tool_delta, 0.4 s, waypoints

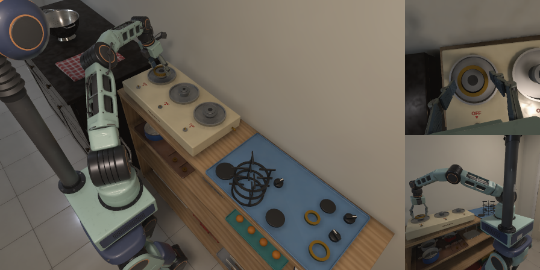R -210 851 1185, 18 96 22, 77 0 -64, 93. Base. Camera 980, 1 76 65, 100 -1 0

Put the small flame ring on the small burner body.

R506500481500500500500 B500500500
